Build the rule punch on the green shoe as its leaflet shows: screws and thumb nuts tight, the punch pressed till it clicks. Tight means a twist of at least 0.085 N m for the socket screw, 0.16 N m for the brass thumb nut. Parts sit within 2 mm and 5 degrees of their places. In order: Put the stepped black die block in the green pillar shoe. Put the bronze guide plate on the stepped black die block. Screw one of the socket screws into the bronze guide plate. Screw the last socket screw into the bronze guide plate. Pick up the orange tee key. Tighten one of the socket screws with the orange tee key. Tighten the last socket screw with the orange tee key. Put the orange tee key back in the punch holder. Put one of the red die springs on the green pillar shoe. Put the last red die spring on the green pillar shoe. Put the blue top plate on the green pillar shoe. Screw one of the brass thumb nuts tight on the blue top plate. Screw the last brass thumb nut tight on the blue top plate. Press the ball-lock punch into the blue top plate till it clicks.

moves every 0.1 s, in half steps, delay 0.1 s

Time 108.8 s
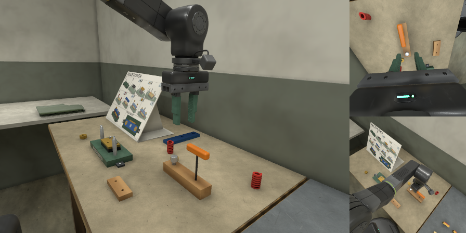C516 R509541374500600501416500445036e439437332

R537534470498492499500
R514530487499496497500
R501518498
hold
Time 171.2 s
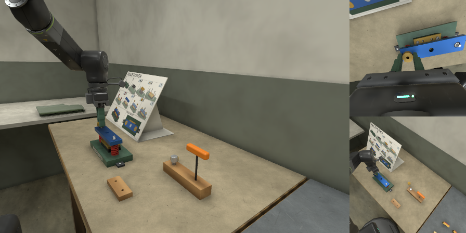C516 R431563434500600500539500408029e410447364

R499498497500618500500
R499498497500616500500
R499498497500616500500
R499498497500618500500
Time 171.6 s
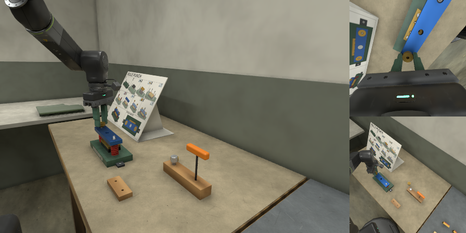C516 R431563434500600500454500411029e410447364

R499498497500618500500
R499498497500618500500
R499498497502592501500
R499498497502546501500
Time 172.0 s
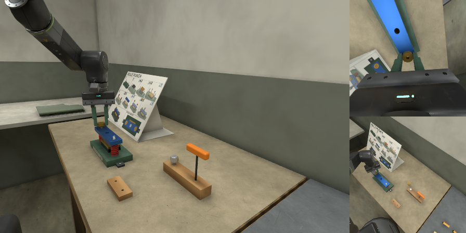C516 R431563434500600500402500482029e410447364

R501498498500512500500
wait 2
R498498499500500500514
R498498499500500500512
hold
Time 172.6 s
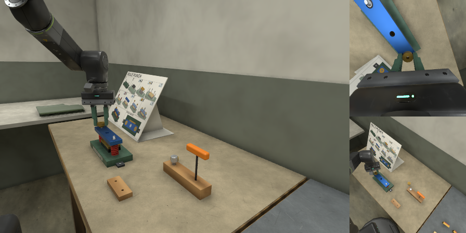C516 R431563434500600500401500487029e410447364

hold
hold
hold
R502500496500474500500
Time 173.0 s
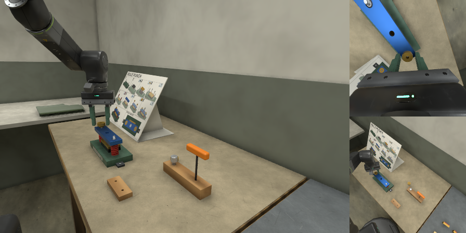C516 R430563434500600500401500487041e410447364

R502500496500428500500
R501498498500394500500
R499498497500384500500
R499498497500382500500
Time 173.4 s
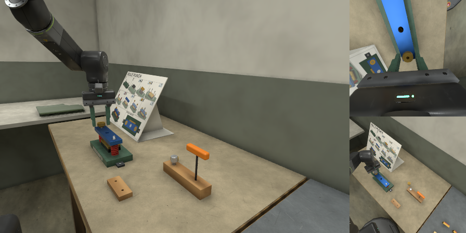C516 R431563434500600500417500445041e410447364

R499498497500382500500
R500498500500382500500
R501498498500384500500
R501500498500384500500
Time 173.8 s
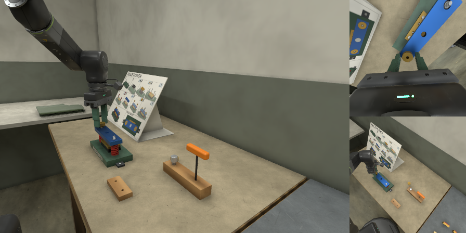C516 R431563434500600500489500401041e410447364

R499500497500382500500
R499498497500382500500
R499498497500382500500
R501498498500384500500
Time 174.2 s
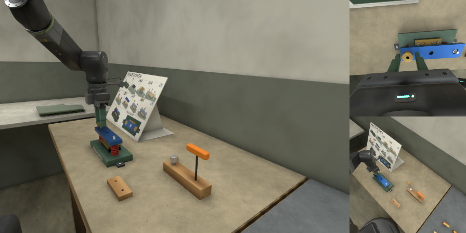C516 R430563434500600500569500428041e410447364

R501498498500384500500
R501498498500382500500
R499498497500382500500
R499500497500384500500
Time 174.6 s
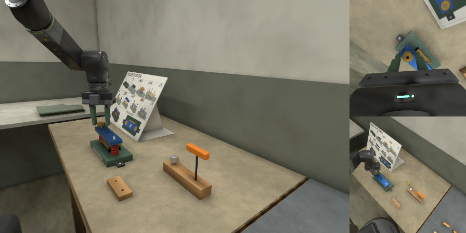C516 R431563434500600500600500506041e410447364

R499500497500384500500
R501498498501382498500
R501498498501382498500
R499498497500382500500
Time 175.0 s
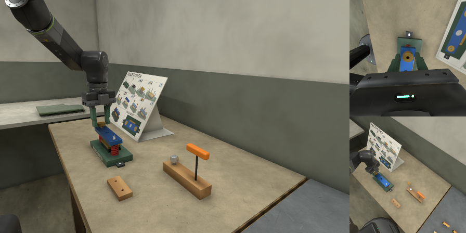C516 R431563434500600500559500580041e410447364

R498498499500382500500
R501498498500384500500
R501500498500384500500
R499500497500408500500
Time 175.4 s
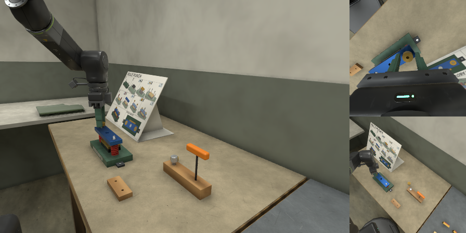C516 R431563434500600500477500597041e410447364

R499498497500454500500
hold
hold
hold
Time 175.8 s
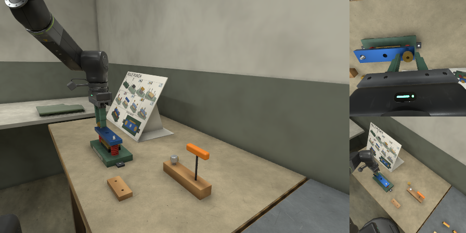C516 R431563434500600500439500579041e410447364

R501498498500500500460
hold
R499500497
hold
R499500497
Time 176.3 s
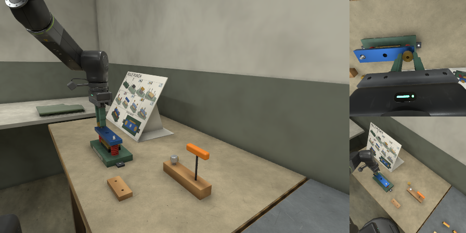C516 R431563434500600500439500579029e410447364

hold
R499500497500526500500
R499500497500574500500
R499500497500606500500
R499500497500616500500
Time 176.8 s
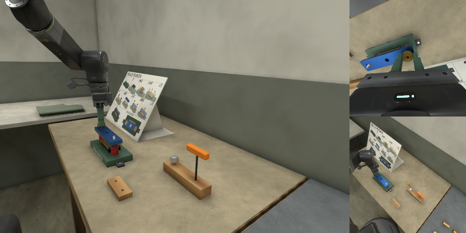C516 R431563434500600500470500595029e410447364

R499500497500618500500
R499500497500618500500
R499500497500616500500
R499500497500616500500
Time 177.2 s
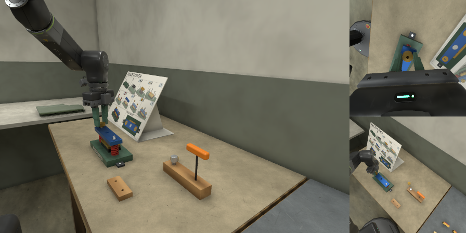C516 R431563434500600500554500584029e410447364

R499500497500618500500
R499500497500618500500
R499500497500618500500
R499500497500618500500
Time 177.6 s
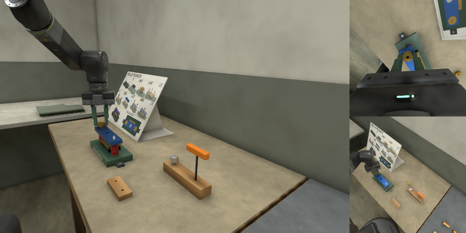C516 R431563434500600500599500513029e410447364

R501500498500616500500
R501500498500616500500
R501500498500618500500
R501500498500618500500
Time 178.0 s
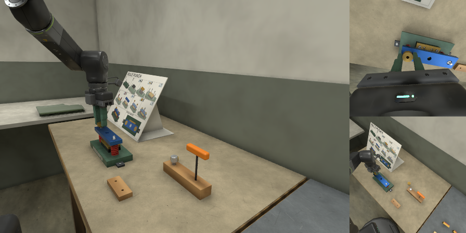C516 R430563434500600500566500425029e410447364

R501500498500618500500
R501500498500618500500
R501500498500616500500
R501500498500616500500
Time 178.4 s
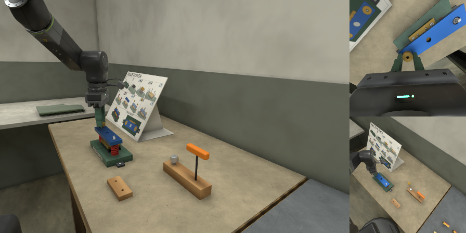C516 R430563434500600500496500400029e410447364

R501500498500618500500
R501500498500618500500
R499500497500618500500
R499500497500618500500
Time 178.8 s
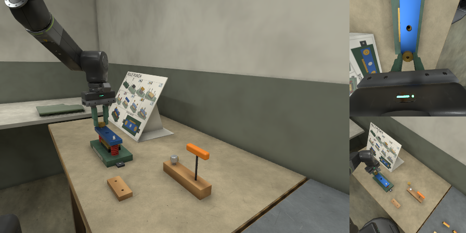C516 R431564434500600500421500439029e410447364

R499500497500592500500
R499500497500544500500
hold
hold
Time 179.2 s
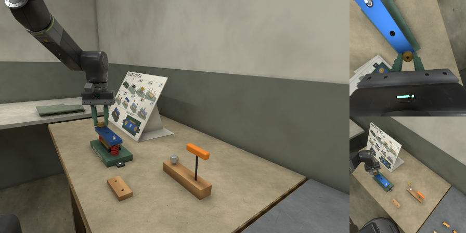C516 R431564434500600500401500487029e410447364

R499500497500500500515
R499500497500500500512
hold
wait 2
R501498498
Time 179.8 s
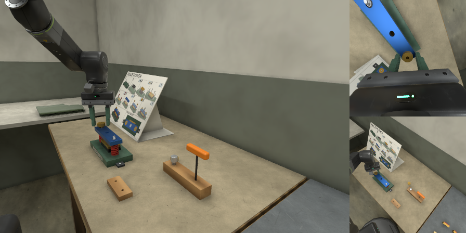C516 R430564434500600500401500487040e410448364

R501498498502492501500
R501498498502454501500
R501498498500410500500
R501498498500388500500
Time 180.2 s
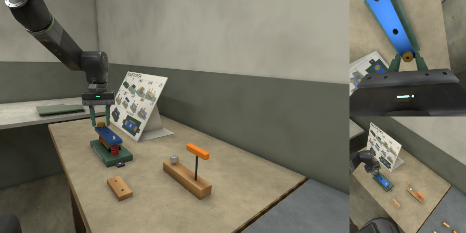C516 R431564434500600500411500455041e410447364

R499498497500386500500
R499498497500386500500
R499498497500384500500
R501498498500384500500
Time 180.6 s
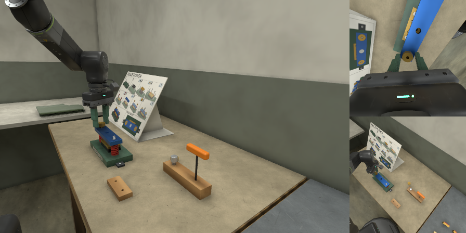C516 R431564434500600500466500406041e410447364

R501498498500386500500
R501500498500386500500
R499500497500384500500
R499498497500384500500
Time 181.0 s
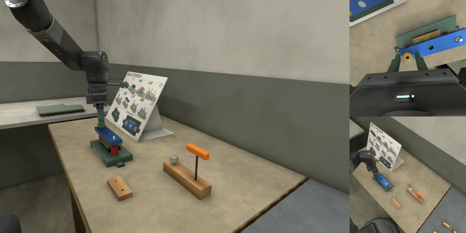C516 R431564434500600500548500412041e410447364

R499498497500386500500
R501498498500386500500
R501500498500384500500
R499498497500384500500
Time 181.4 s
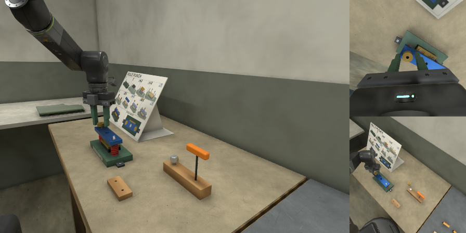C516 R431564434500600500598500479041e410447364

R499498497500386500500
R498498499500386500500
R500500500500384500500
R501500498500384500500
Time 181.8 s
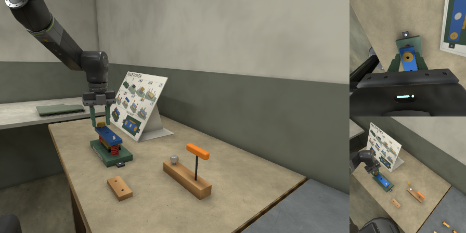C516 R430564434500600500573500569041e410448364

R502498496500386500500
R499498497502386501500
R499498497502392501500
R499498497501432498500
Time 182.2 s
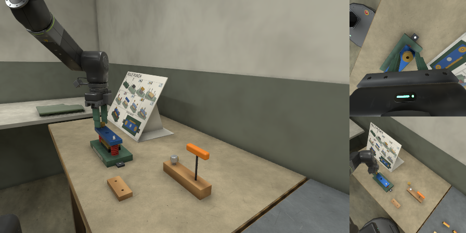C516 R431564434499600500507500600041e410448364

R501498498501476498500
R499498497500496500500
hold
hold
R500500500500500500460
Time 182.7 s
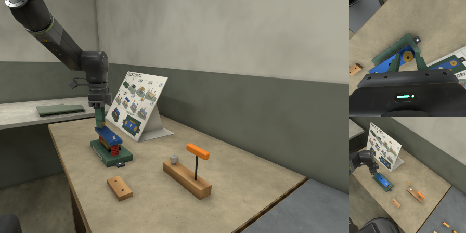C516 R431564434500600500487500599041e410447364

hold
hold
hold
hold
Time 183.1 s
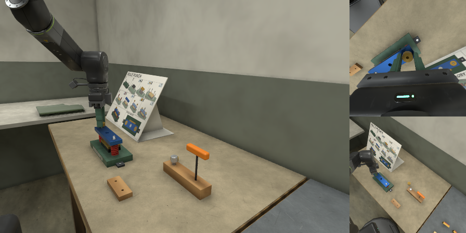C516 R431564434500600500487500599029e410448364

hold
R499498497500508500500
R499498497502548501500
R499498497502590501500
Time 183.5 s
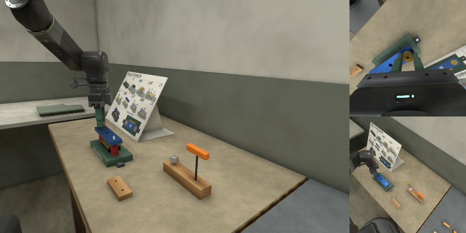C516 R431564434500600500493500600029e410448364

R499498497500612500500
R499498497500616500500
R499498497500616500500
R499498497500614500500
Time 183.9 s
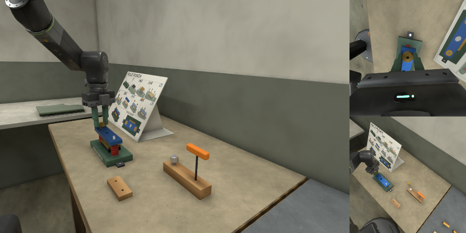C516 R431564434500600500568500573029e410447364

R499498497500614500500
R499498497500616500500
R499498497500616500500
R499498497500614500500
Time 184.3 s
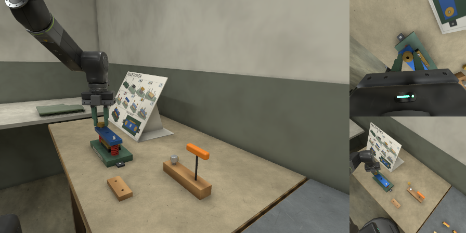C516 R431564434500600500600500497029e410447364

R499498497500614500500
R499498497500616500500
R499498497500616500500
R499498497500616500500
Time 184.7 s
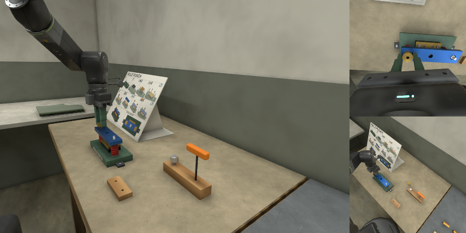C516 R431564434500600500554500416029e410447364

R499498497500614500500
R499498497500614500500
R499498497500616500500
R499498497500616500500
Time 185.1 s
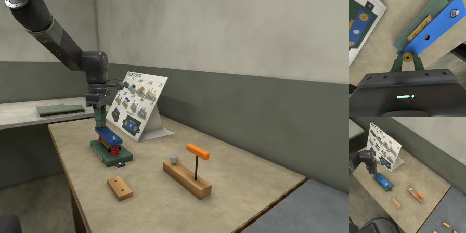C516 R431564434500600500483500401029e410448364

R499498497500616500500
R499498497500616500500
R499498497500614500500
R499498497500606500500
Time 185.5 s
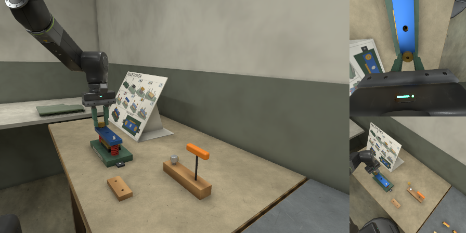C516 R431564434500600500414500449029e410448364

R499498497500568500500
R499498497500526500500
hold
hold
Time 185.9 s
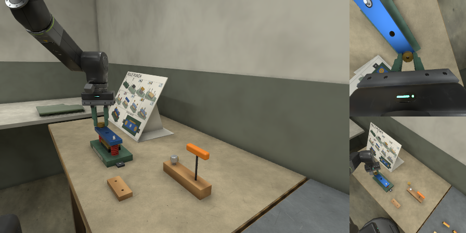C516 R431564434500600500401500487029e410448364

R499498497500500500515
R499498497500500500512
hold
hold
R501498498500492500500
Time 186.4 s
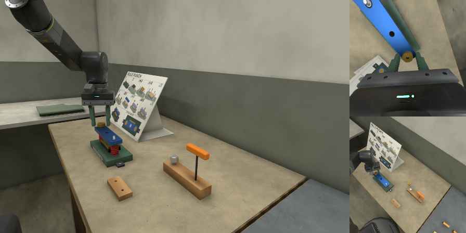C516 R430564434500600500401500487044e410448364

R501498498500452500500
R501498498500410500500
R499498497500388500500
R499498497500384500500
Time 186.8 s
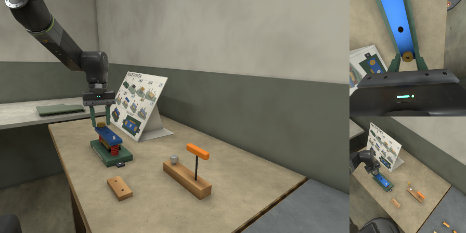C516 R431564434500600500416500446041e410448364

R501500498500386500500
R501500498500386500500
R501498498500384500500
R499498497500384500500
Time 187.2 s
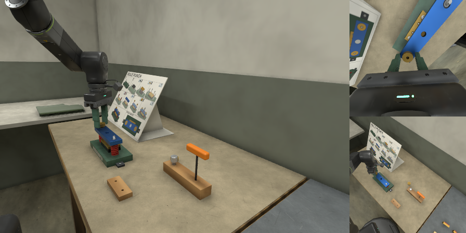C516 R431564434501600500486500401041e410448364

R499498497500386500500
R498498499500386500500
R500498500500384500500
R501500498500384500500
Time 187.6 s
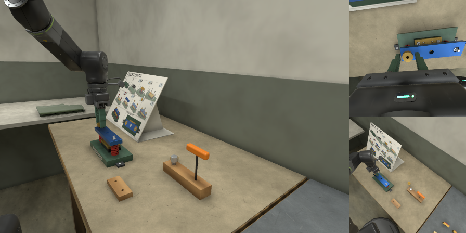C516 R430564434500600500566500425041e410447364

R501500498500386500500
R499498497500386500500
R499498497500384500500
R499498497500384500500
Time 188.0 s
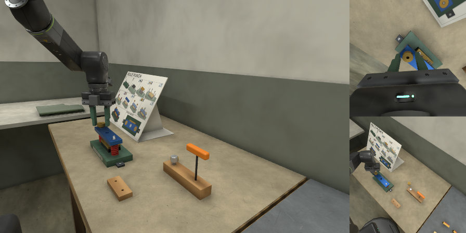C516 R430564434500600500600500501041e410447364

R501498498500386500500
R501498498500386500500
R501500498500384500500
R499500497501384498500
